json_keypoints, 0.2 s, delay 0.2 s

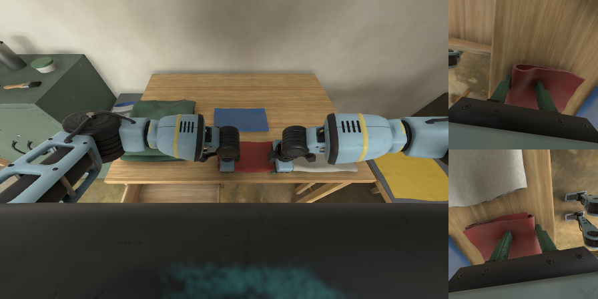R 434 -202 800, 14 0 -99, -99 -1 -14, 49. L 436 -9 797, 14 1 -99, 99 1 14, 49. Base. Head 0 57. Camera 156 0 1353, 54 0 -84, 0 -100 0
{"right": {"points": [417.3, -201.6, 918.3, 468.4, -201.4, 804.4, 399.8, -202.1, 794.6]}, "left": {"points": [419.0, -9.7, 916.1, 470.5, -8.6, 802.3, 402.1, -9.0, 792.4]}, "base": [0.0, 0.0, 0.000], "head": [0.001, 1.001]}

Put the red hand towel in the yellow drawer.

{"right": {"points": [425.5, -201.4, 917.6, 470.3, -201.3, 802.7, 414.4, -201.9, 794.8]}, "left": {"points": [427.9, -9.0, 915.0, 472.1, -8.0, 799.9, 416.4, -8.3, 792.3]}, "base": [0.0, -0.2, 0.000]}
